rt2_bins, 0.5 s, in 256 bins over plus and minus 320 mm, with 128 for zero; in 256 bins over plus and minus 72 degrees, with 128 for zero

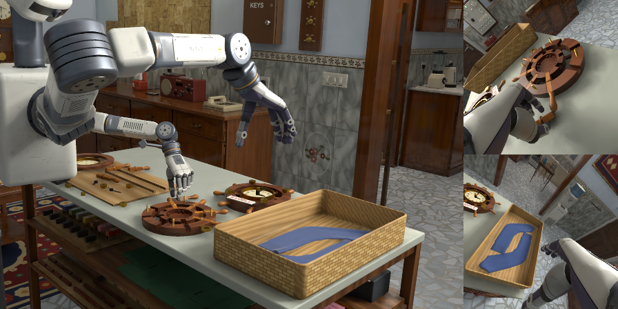R 435 -449 353, 0 0 -100, 100 0 0, 96, tips 15 -12 123, 21 106 124, 4 106 125, -13 107 122, -28 104 102. L 526 137 28, -4 0 -100, -3 100 0, 12, tips 15 -28 124, 15 -65 126, 7 -44 74, -10 -40 66, -22 -40 59. Base. Camera -231 -1323 599, 54 80 -25, 83 -55 3

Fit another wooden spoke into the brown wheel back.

0 128 128 128 128 128 128 0 128 128 128 128 128 128 128 128 128 128 128 128 128 128 128 128 128 125 128 128 128 255 128 126 128 128 131 128 128 128 128 128 128 128 128 128 128 128 128 128
